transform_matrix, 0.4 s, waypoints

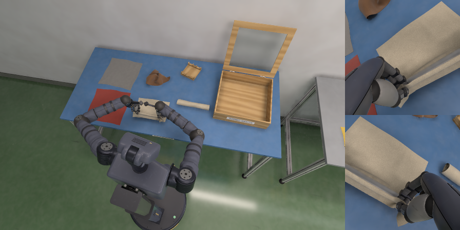R 510 113 903, -37 6 -93, 93 10 -36, 0, tips 15 43 122, 20 56 125, 4 54 124, -12 50 121, -28 53 109. L 491 281 902, -34 -15 -93, -93 -10 36, 0, tips 15 -43 123, 20 -54 126, 4 -52 124, -12 -48 121, -28 -50 110. Base. Camera -147 -277 2341, 43 18 -88, 33 -94 -4
right matrix: -0.072 0.927 -0.368 0.510 0.993 0.103 0.065 0.113 0.098 -0.361 -0.927 0.903; gripper: 0.000; thumb: 0.015 0.043 0.122; index: 0.020 0.056 0.125; middle: 0.004 0.054 0.124; ring: -0.012 0.050 0.121; little: -0.028 0.053 0.109
left matrix: 0.148 -0.928 -0.342 0.491 -0.984 -0.103 -0.146 0.281 0.101 0.358 -0.928 0.902; gripper: 0.000; thumb: 0.015 -0.043 0.123; index: 0.020 -0.054 0.126; middle: 0.004 -0.052 0.124; ring: -0.012 -0.048 0.121; little: -0.028 -0.050 0.110
base: 0.000 0.000 0.000

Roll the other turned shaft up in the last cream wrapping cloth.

right matrix: -0.058 0.852 -0.520 0.529 0.994 0.097 0.048 0.114 0.091 -0.514 -0.853 0.898; thumb: 0.018 0.063 0.112; index: 0.020 0.042 0.119; middle: 0.004 0.049 0.122; ring: -0.012 0.051 0.121; little: -0.027 0.054 0.109
left matrix: 0.164 -0.854 -0.494 0.510 -0.983 -0.099 -0.155 0.283 0.083 0.511 -0.855 0.898; gripper: 0.001; thumb: 0.018 -0.064 0.112; index: 0.020 -0.039 0.119; middle: 0.005 -0.048 0.122
